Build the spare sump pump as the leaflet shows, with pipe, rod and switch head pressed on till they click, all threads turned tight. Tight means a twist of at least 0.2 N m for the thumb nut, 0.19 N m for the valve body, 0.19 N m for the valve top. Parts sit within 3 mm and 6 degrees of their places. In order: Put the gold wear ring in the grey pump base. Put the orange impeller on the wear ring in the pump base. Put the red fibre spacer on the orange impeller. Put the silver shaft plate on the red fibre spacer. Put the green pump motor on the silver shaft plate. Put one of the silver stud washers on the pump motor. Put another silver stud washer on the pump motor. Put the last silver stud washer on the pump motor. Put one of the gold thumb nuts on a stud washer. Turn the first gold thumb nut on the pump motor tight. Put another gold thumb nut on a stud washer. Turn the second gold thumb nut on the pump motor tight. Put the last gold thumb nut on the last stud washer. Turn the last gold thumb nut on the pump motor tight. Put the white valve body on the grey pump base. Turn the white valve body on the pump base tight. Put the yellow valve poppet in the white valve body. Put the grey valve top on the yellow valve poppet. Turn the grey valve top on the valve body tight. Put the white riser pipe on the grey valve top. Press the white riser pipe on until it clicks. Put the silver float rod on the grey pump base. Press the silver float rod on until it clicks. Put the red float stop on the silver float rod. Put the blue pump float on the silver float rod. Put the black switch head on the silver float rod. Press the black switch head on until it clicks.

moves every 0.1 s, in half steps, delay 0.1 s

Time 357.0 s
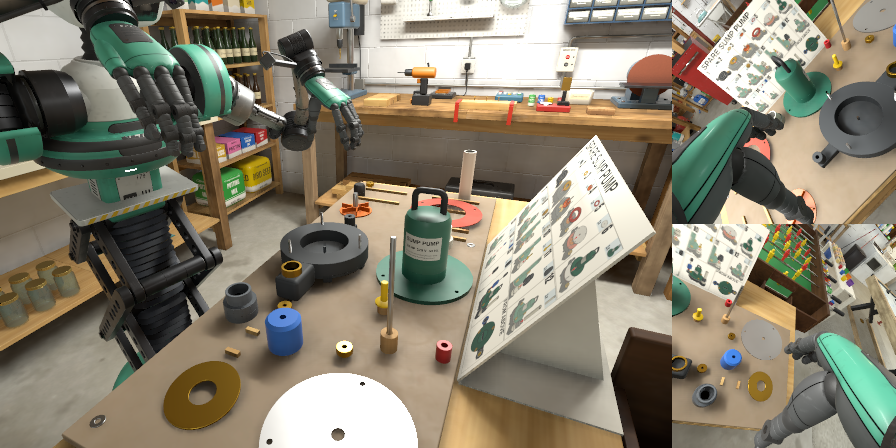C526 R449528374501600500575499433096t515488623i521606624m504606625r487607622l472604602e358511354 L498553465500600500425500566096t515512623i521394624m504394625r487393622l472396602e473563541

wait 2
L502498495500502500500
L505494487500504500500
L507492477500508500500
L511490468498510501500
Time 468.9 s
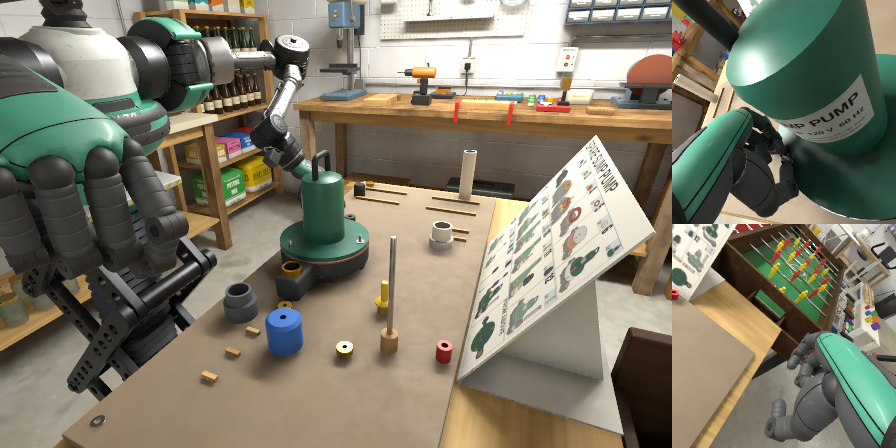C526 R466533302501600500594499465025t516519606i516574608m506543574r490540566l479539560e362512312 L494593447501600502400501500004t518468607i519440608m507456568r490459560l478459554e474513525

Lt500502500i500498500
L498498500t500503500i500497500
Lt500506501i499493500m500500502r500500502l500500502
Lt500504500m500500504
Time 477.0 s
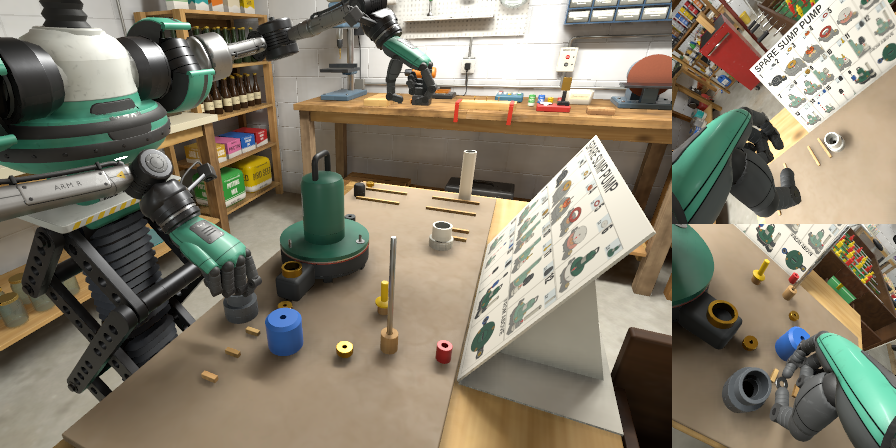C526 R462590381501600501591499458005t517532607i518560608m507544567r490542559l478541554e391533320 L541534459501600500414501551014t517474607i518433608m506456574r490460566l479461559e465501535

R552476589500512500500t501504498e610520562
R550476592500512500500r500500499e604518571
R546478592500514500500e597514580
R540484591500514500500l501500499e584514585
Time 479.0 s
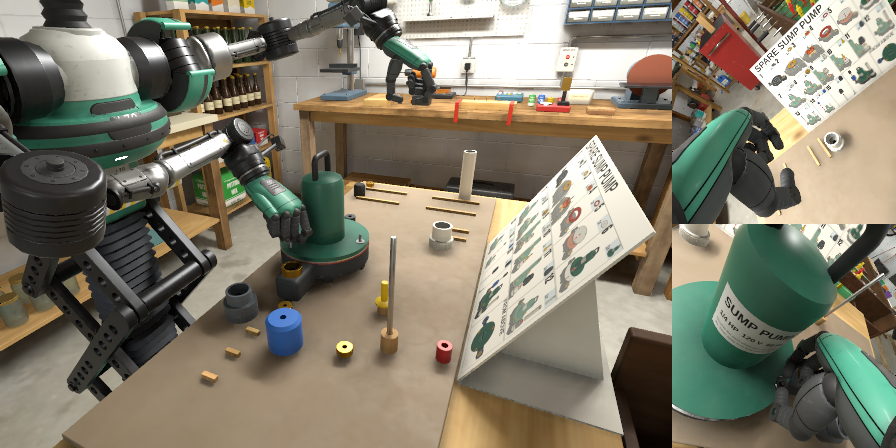C526 R478590414501600500581499442005t518532607i519560608m507544564r490542558l479541552e423541350 L541534459500600500414501551014t517474607i518433608m506456574r490460566l479461559e465501535

R500514500t500503498
R500508500t500501499i500499499
Rt500499500i500501500
Rt500498500
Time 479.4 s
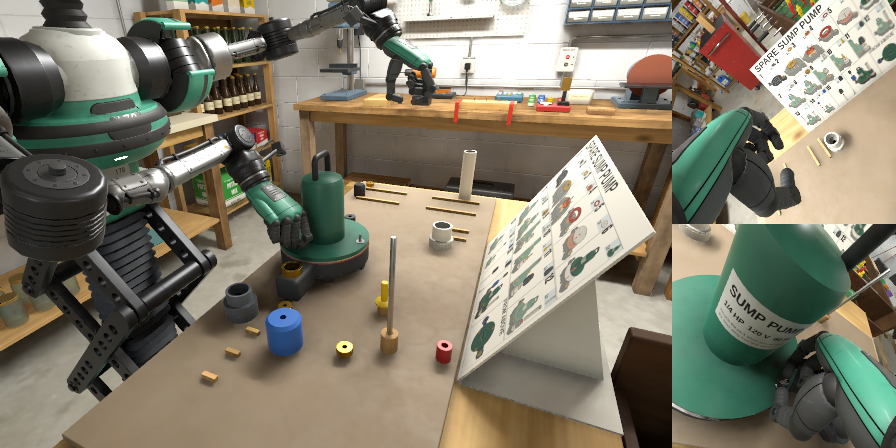C526 R478593414501600500581499442005t518532607i519560608m507544564r490542558l479541552e422542350 L541534459500600500414501551014t517474607i518433608m506456574r490460566l479461559e465501535

Rt500497500i500502500
Rt500494501i499507500m500499504r500500502l500499502
Rt500496500m500500506l500499503
Ri499505500m500499507r500499506
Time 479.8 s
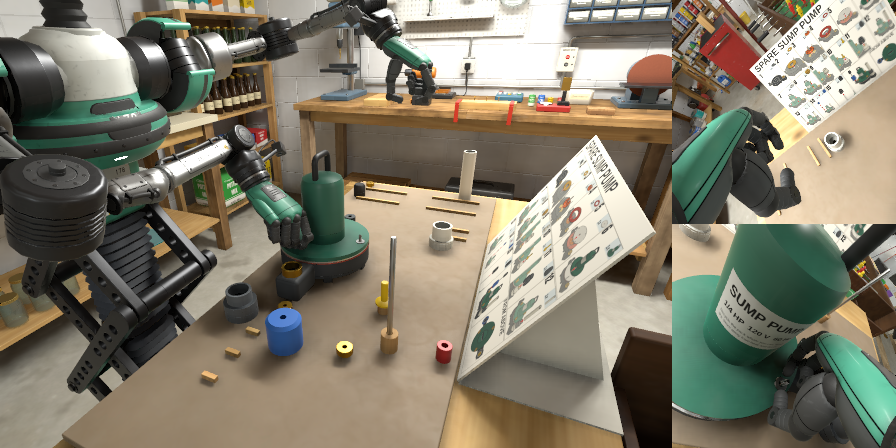C526 R478592414501600500581499442013t518527607i518566608m507543568r490542559l478540554e422542350 L541534459500600500414501551014t517474607i518433608m506456574r490460566l479461559e465501535

Rm500500506
Rr500499505l500500502
Rr500500502
Rr500500502
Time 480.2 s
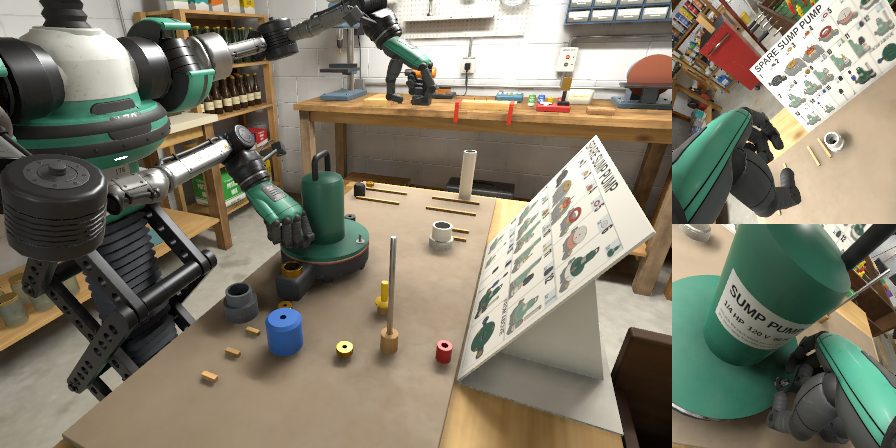C526 R478592414501600500581499442014t518526607i517568608m507543574r490541565l478540557e422542350 L541534459500600500414501551014t517474607i518433608m506456574r490460566l479461559e465501535

Rl501500502
Rm500500501
hold
Rl500500501
Lt501503504i499496505m500500504
Lt501512513i500485514m499499520
Rl500499501 Lt501526517i503471516m499478542
Lt499533512i504469510m500445545
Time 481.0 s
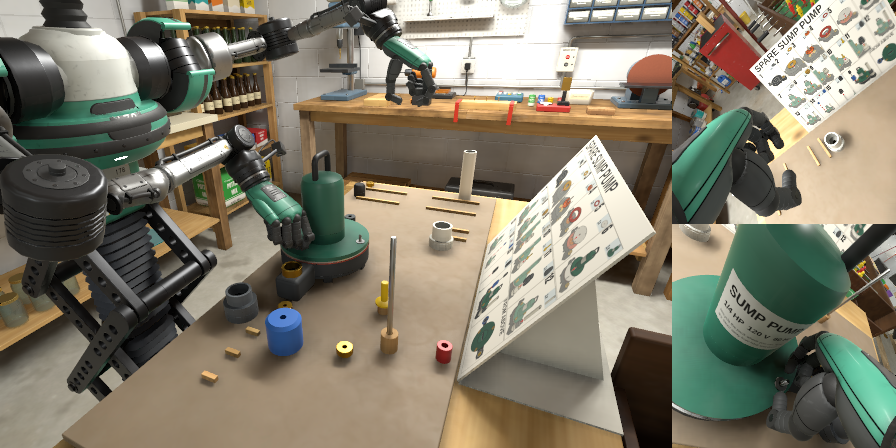C526 R478592414501600500581499442014t518526607i517568608m507543574r490541566l478540559e422542350 L541534459500600500414501551026t518481615i517422619m505457587r490460566l479461559e465501535

Lt500526504i505482503m501445529
Lt498513499i504491499m501459509
Lt498505499i503497499m501482500
hold
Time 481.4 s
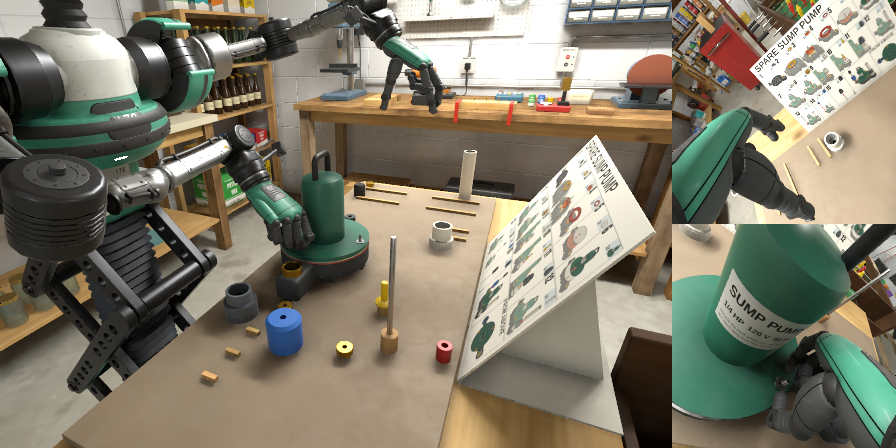C526 R478592414501600500581499442014t518526607i517568608m507543574r490541566l478539560e422542350 L541534459500600500414501551096t517510624i523397625m506399626r490460566l479461559e465501535

hold
R500486500 L497486496t500498501i500502501m500503500
R500470498 L490474487500502500500t500493501i500508500m500509500
R499454492 L471472466500506500500t500487501i500511500m500512500
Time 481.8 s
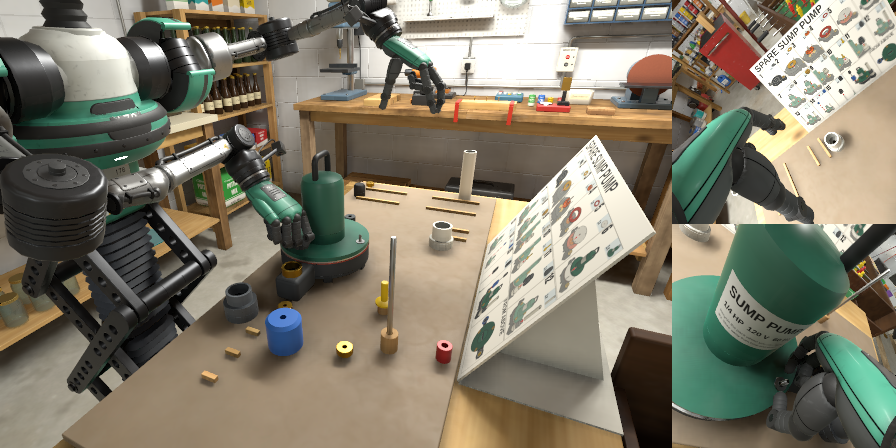C526 R478590414501600500581499442014t518526607i517568608m507543574r490541566l478539560e423541350 L541532459500600500414501551096t515511623i523397625m506396625r490460566l479461559e466500534

R495446481500498500500e497472478 L453474442500510500500t500487501i500510500m500512500e508478485
R493442453500494500500e481466452 L441486428500510500500i500510500m500512500
R488442423500494500500e461464431 L434498423500510500500i500512500m500512500
R486446407500494502500 L432510421500510502500t500497498i500511500m500512500
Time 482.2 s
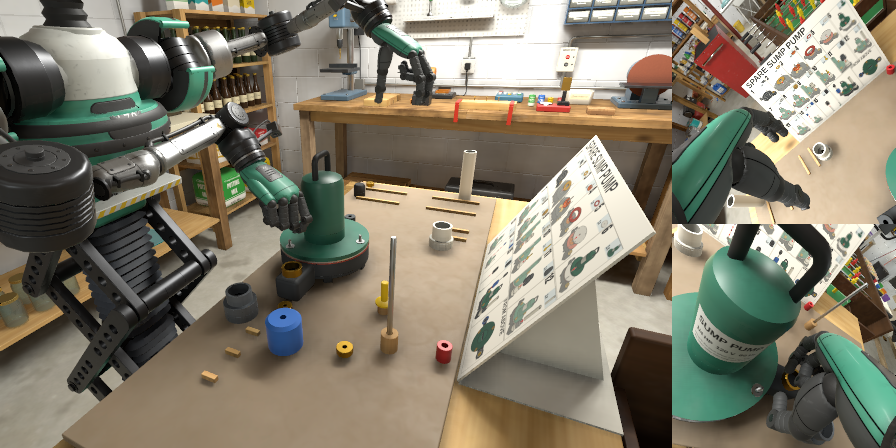C526 R477579407502600500583499444014t518526607i517568608m507543574r490541566l478539560e419535340 L531528446501600500418501557070t515496626i523412626m506411625r490460566l479461559e468496531

R488448405500492502500 L433514421500508502500t500492499i500511500m500512500
R487452403500492500500 L434520423500508500500t500490500i500505500m500505500e517482467
R485456403500494500500 L434522425500510500500t500489500i500505500m500505500e519484463
R485456403500494500500 L434526425500510500500t500499500i500501500m500501500e520486459
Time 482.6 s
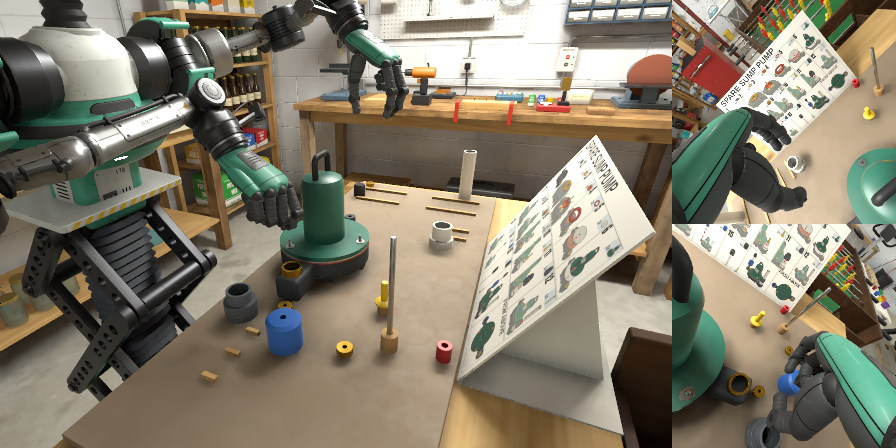C526 R475568386502600500586499448014t518526607i517568608m507543574r490541566l478539560e404528325 L517531429501600500422500562050t515489625i523423626m506423625r490460566l479461559e472493523

R487458401500494500500 L434532427500510500500t500497499i500504499m500504499r500500499l500500499e521488452
R487456401500494500500 L434534427498510500500t500499500i500502500m500502500r499500500l500501500e519486451
R485458401500494500500 L437540429498510500500t500495500l500500501
R485458401500494500500 L439544432500510500500t500495500r500500501l500500501
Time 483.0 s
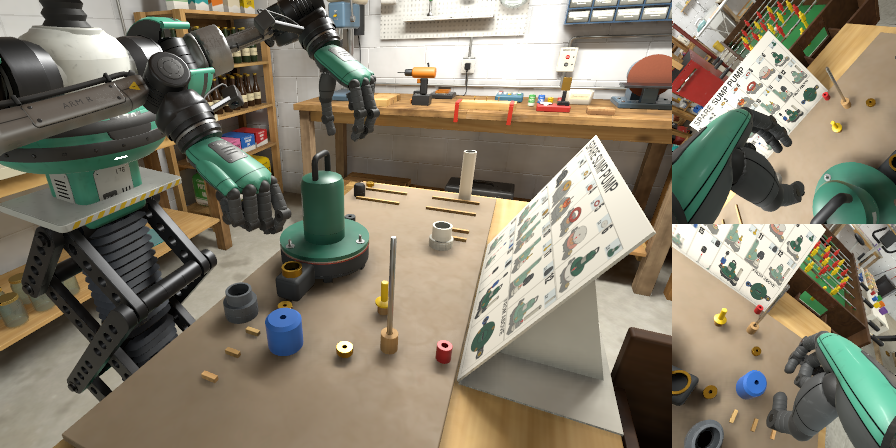C526 R472559364501600500588499453014t518526607i517568608m507543574r490541566l478539560e386522316 L503539412501600500426500568043t516485624i523427625m506427625r490460565l479461559e477490512

R487458399500496500500 L440546434500510500500t500497500i500501500m500501500
R487458399500496500500 L442554436500510500500t500494499i500504499m500503499r500499498l500500498
R487460401500494500500 L446562439498512500500t499499500i500501500m500501500r500499500l501500500e515506435
R487460401500494500500 L451570445498512500500i500499500m500499500r500500501
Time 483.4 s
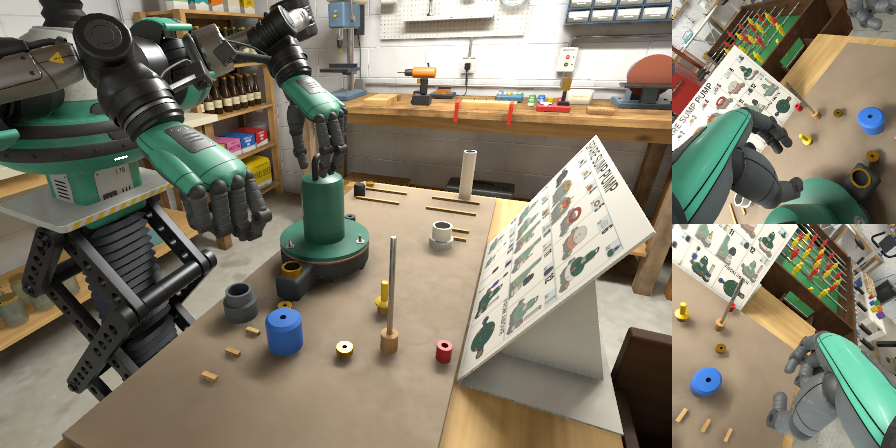C526 R470550342501600500590499456014t518526607i517568608m507543574r490541566l478539560e371518313 L490550397501600500432500573035t516479624i523429625m506428625r490460565l478461559e481491498

R485458401500494500500e453478499 L456576452500510500500r500500501l500500501
R485458401500494500500 L462582459500510500500
R487460401500494500500 L468590464498510500500
R488462405500494500500 L478596473498508500500
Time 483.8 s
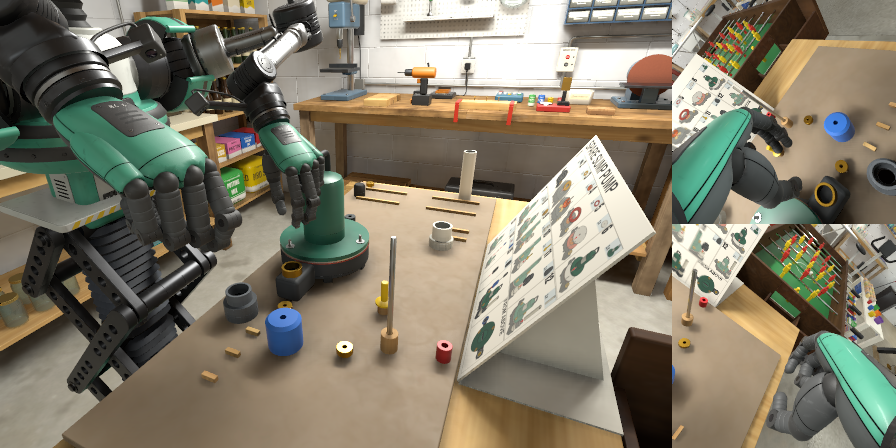C526 R468542323501600500592499460014t518526607i517568608m507543574r490541566l478539560e364515312 L482565387501600500437500578038t515480624i523427625m506427625r490459566l479461560e483496488

R489464413500494500500 L485598482500508500500e505548463
R490472435500494500500 L490596489500506500500
R494482458 L495588493498504500500
R497492480 L498566498498504500500
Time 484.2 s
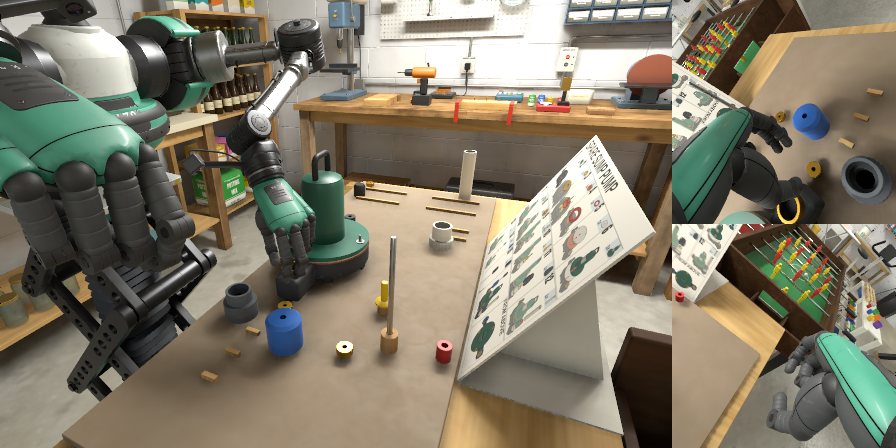C526 R466534303501600501594499465014t518526607i517568608m507543574r490541566l478539560e362513312 L479589382500600500442500582038t515480624i523427625m506427625r490459566l478461560e485510479

L500540502
L500520502
hold
hold
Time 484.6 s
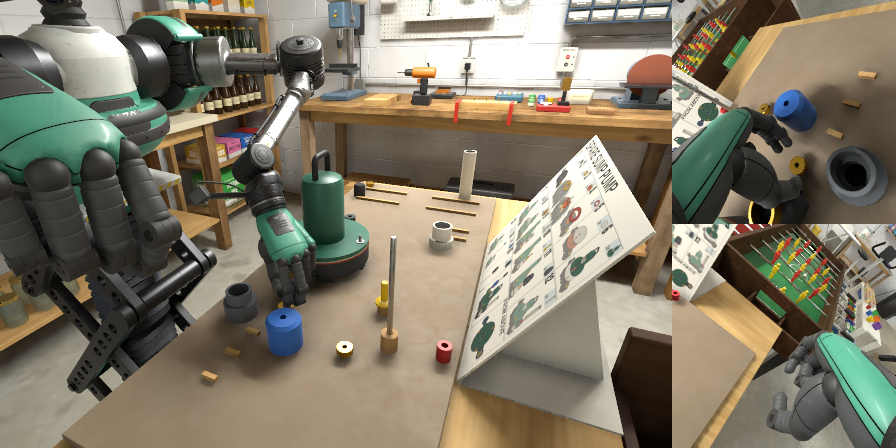C526 R465533302501600501594499465014t518526607i517568608m507543574r490541566l478539560e362513312 L479597382500600500443500582038t515480624i523427625m506427625r490459566l478461560e485514478

hold
hold
L502510500
L502522500e501504494
L502526500e501508492
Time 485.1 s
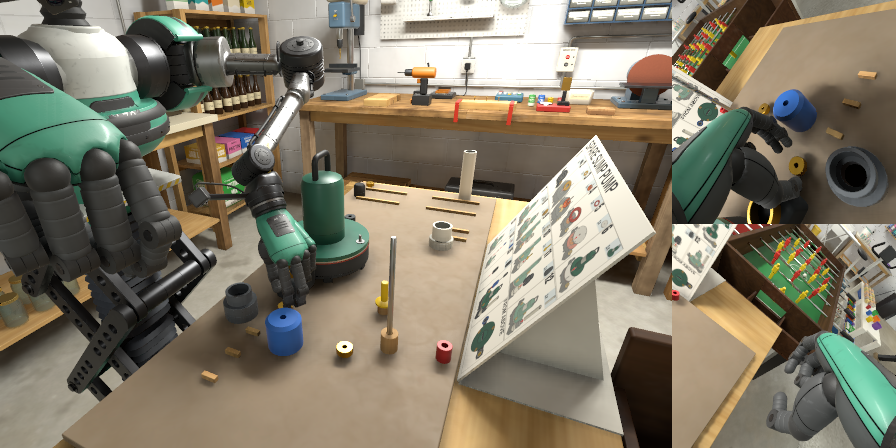C526 R465533302501600501594499465014t518526607i517568608m507543574r490541566l478539560e362513312 L479597382500600500443500582038t515480624i523427625m506427625r490459566l478461560e485514478

L500524500
L500514500
hold
hold
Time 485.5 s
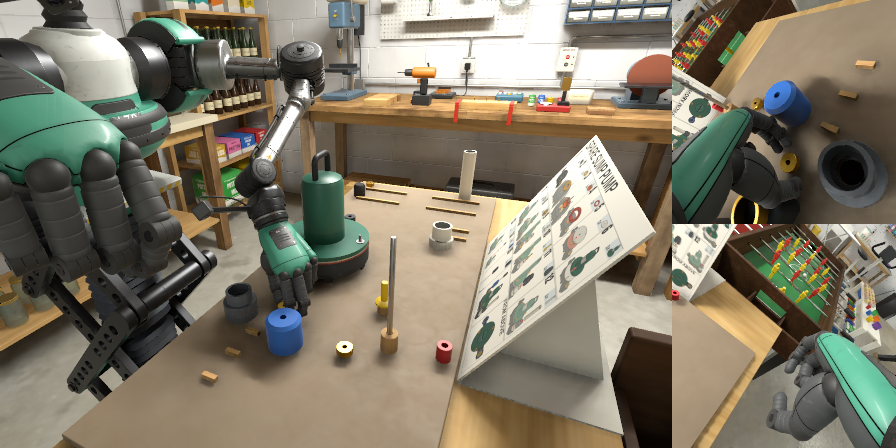C526 R465533302501600501594499465014t518526607i517568608m507543574r490541566l478539560e362514312 L479602382500600500443500582038t515480624i523427625m506427625r490459566l478461560e485517477

Lt500497500i500503500m500503500
Lt500495500i500505500m500505500
Lt500495500
Lt500496500i500505500m500505500
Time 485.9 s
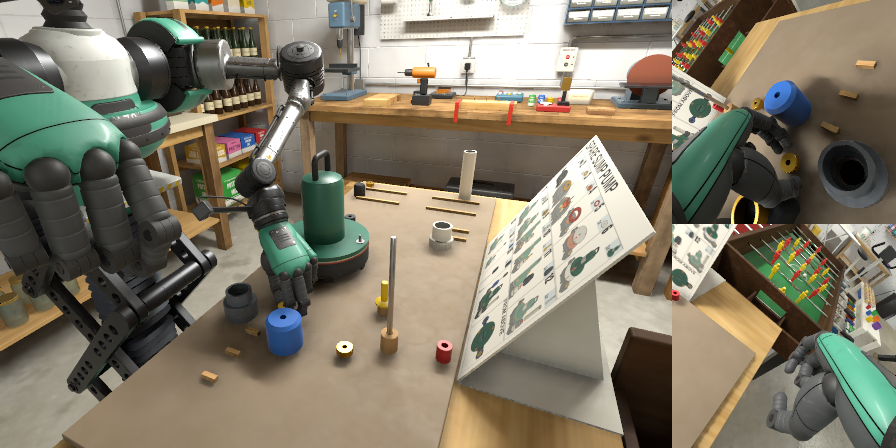C526 R465534302501600501594499465014t518526607i517568608m507543574r490541566l478539560e362514312 L479602382500600500443500582031t515477624i523430625m506430625r490459566l478461560e485517477

L498500502t500496500i500505500m500505500
Lt500496500i500505500m500505500
Lt500496500i500505500m500505500
Lt500496500i500505500m500505500
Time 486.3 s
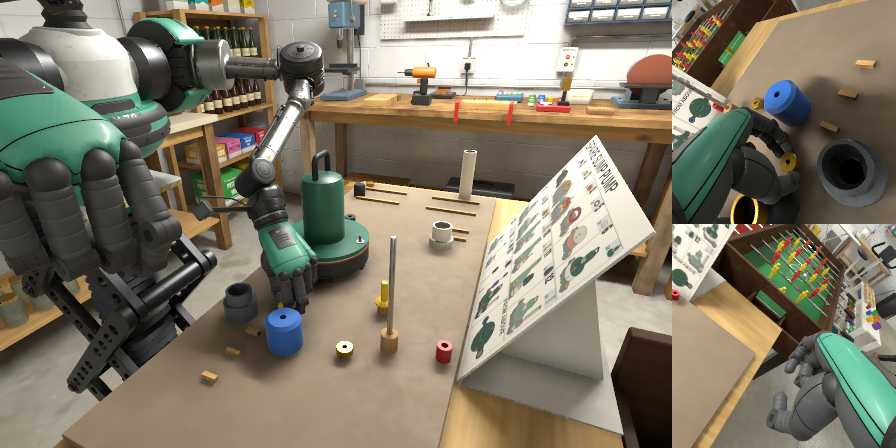C526 R465533302501600501594499465014t518526607i517568608m507543574r490541566l478539560e362514312 L479602382500600500443501582021t515472624i523436625m506436625r490459566l478461560e485517477

Lt500501500i500501500m500505500
Lm500502500
L500500500t501490497i499506498m500503498r500500499l501500499
Lt502479494i499510497m500506497r500500497l501500497
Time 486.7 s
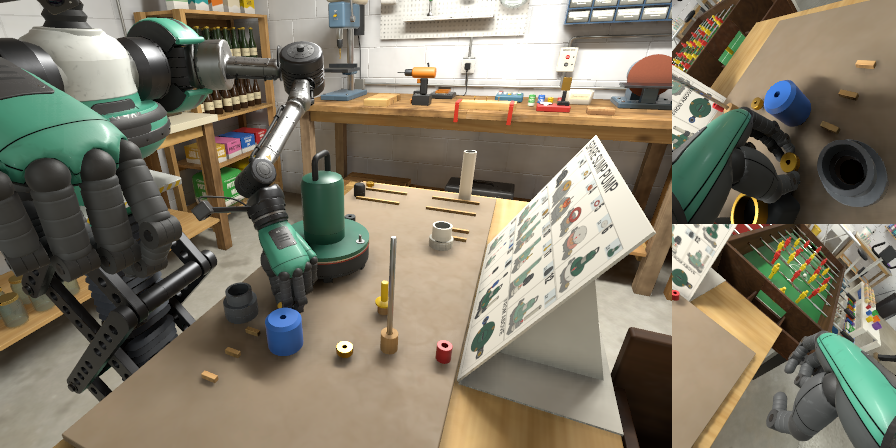C526 R465534302501600501594499465014t518526607i517568608m507543574r490541566l478539560e362514312 L479602382500600500443500582020t515473625i523438626m506440626r490459566l478461560e485517477

Lm500506497
Li499510497r500500497l501500497
Lm500507497r500500497l501500497
hold
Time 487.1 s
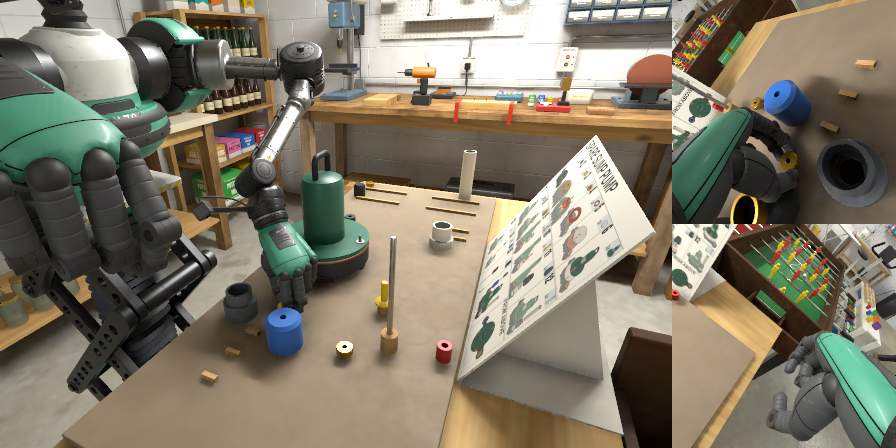C526 R465533302501600501594499465014t518526607i517568608m507543574r490541566l478539560e362514312 L479603382500600500443500582016t515470624i524438626m506440625r490460563l479461556e485517477

Lt502483495r500500497l500500498
L500496500r500500497l500500498
L500486500
L500472500r500499497l500499498
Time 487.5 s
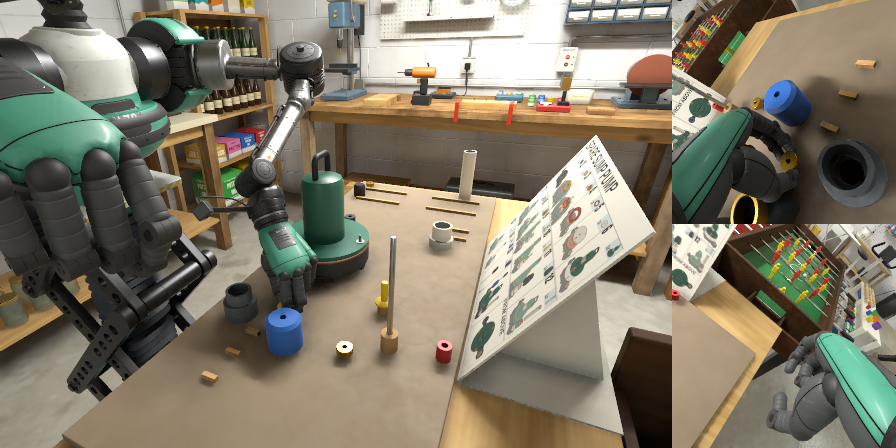C526 R465534302501600501594499465014t518526607i517568608m507543574r490541566l478539560e362514312 L479602382500600500443500582016t515470624i524438626m507440625r490460559l479461554e485516477

L502454498500508500500
L505440495502518500500
L520428497502532500500e499438520
L535422503500544500500r499499499l500499499
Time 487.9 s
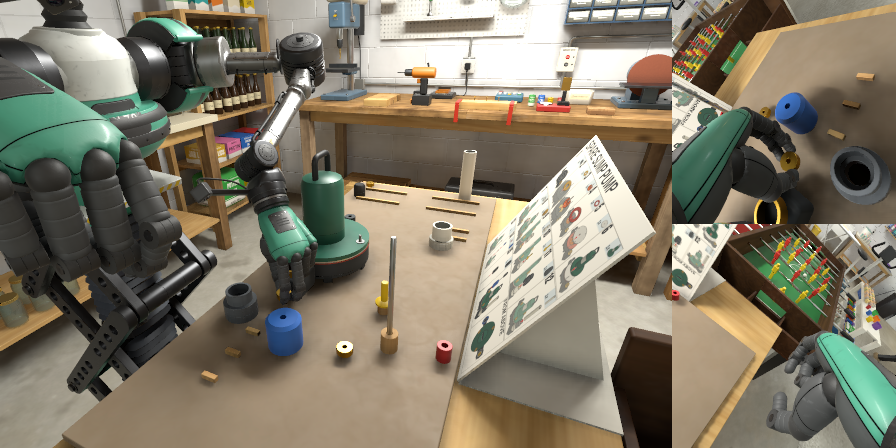C526 R465533302501600501594499465014t518526607i517568608m507543574r490541566l478539560e362514312 L480591381500600500451500587016t515470624i524438626m507440625r490459557l479460552e485507480

L549432515500546500500t503480494i497512496m499508497e493434537
L556448526500544500500t503478492i497513495m499509496r500499499l500499499
L562458535500542500500t503476491i497514495m499510495r500498499e500498555
L564468547500544502500
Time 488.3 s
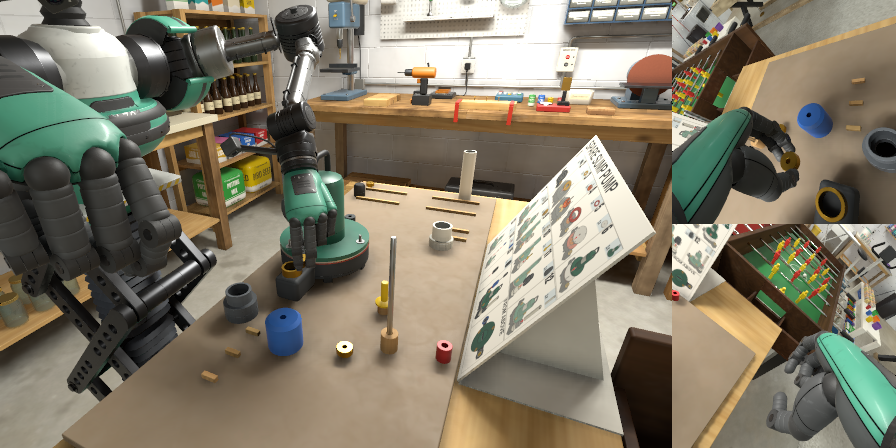C526 R465533302501600501594499465014t518526607i517568608m507543574r490541566l478539560e362513312 L490578386501600500483500599015t515470624i523438625m506440625r490458556l478459551e484499489

L565476557500544502500
L566480565500546500500i498515495
L562492574500546500500
L556502578500546500500e496532529
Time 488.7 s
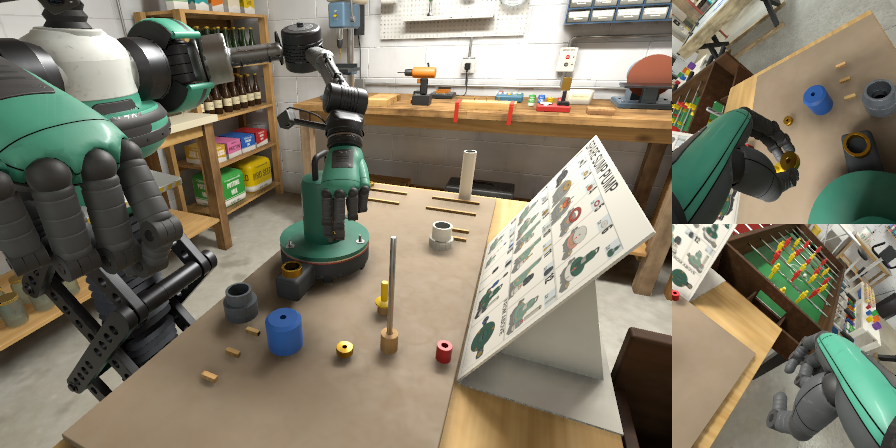C526 R466533302501600501594499465014t518526607i517568608m507543574r490541566l478539560e362514312 L504573399500600500516500599015t515469624i524438626m506441624r490457556l478459551e484509501

L546514578500544500500
L530528566500540500500
L515538548502532500500
L506534525502520500500
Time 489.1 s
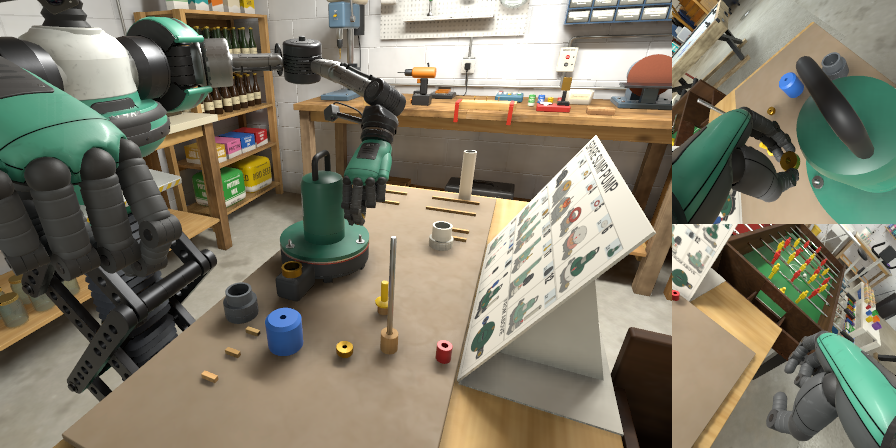C526 R465534302501600501594499465014t518526607i517568608m507543574r490541566l478539560e362513312 L513577415500600499545501589015t515469624i524438626m506441624r490457556l478459551e483515504

L501524510500510500500
L500512502
hold
hold
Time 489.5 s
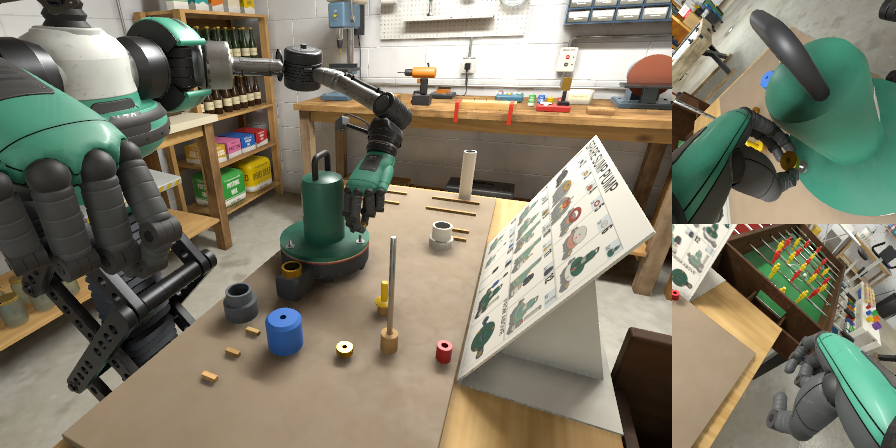C526 R465534302501600501594499465014t518526607i517568608m507543574r490541566l478539560e362513312 L513582417500600499551501586015t515469624i524438626m506441624r490457556l478459551e483517503

hold
L500502500505500503500
L500504500507500507500
L502506498507500507500
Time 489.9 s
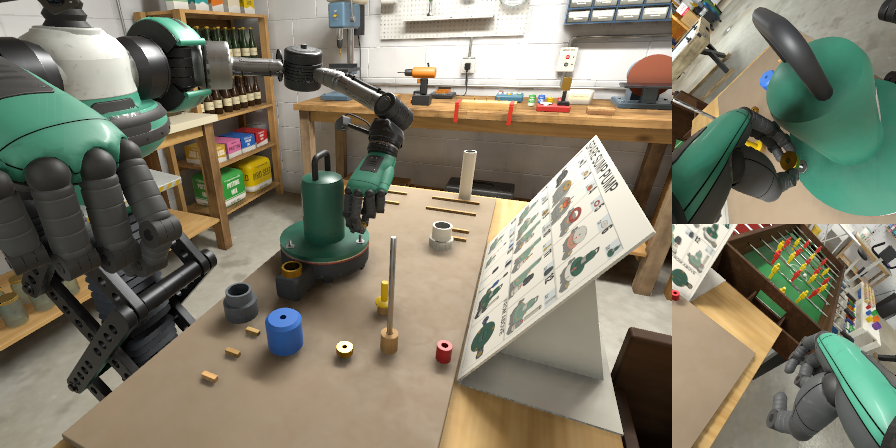C526 R465533302501600501594499465014t518526607i517568608m507543574r490541566l478539560e362513312 L513582417497600502551500586015t515469624i524438626m506441624r490457556l478459551e483517502

L502508498505500507500m500509496
L500508500
L500508500
L500508500
